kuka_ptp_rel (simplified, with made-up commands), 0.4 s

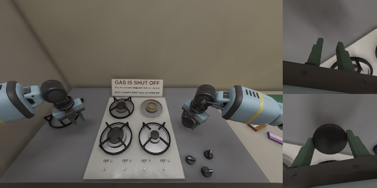R joints 95 54 -87 111 -102 85 -60, 450 -261 69, 0 0 -100, -89 -46 0, 64. L joints 107 64 -96 112 85 -81 86, 443 332 99, 0 0 -100, 61 -80 1, 27. Torso joints 453. Base. Head 0 44. Camera 168 0 553, 72 0 -69, 0 -100 0

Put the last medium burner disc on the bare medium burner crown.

R: PTP_REL {A1 2.23, A2 -19.72, A3 1.10, A4 -18.99, A5 0.91, A6 2.67, A7 0.28}
R: GRIP(49.7)
L: PTP_REL {A1 0.26, A2 3.63, A3 0.08, A4 -16.29, A5 3.18, A6 0.93, A7 -23.95}
